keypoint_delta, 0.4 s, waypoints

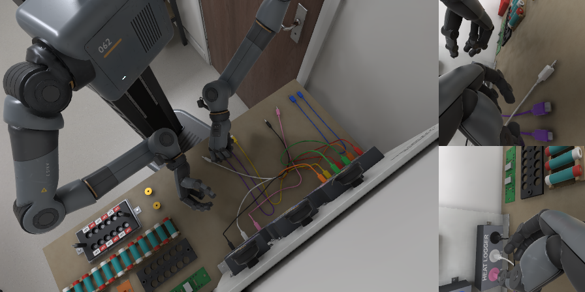R -92 777 100, 89 4 -45, -36 67 -65, 24, tips 17 26 124, 25 67 124, 6 67 124, -13 40 67. L -40 870 273, 39 88 -28, 35 14 93, 15, tips 17 -25 108, 26 -68 109, 6 -44 75, -13 -40 67. Base. Camera 911, -7 94 33, 100 8 0

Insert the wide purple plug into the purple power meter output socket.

R500500500502497503499503497t500500500i500500500r500500499 L506517506440522517421526528t500500500i500500500m500500500r500500499 B500500500
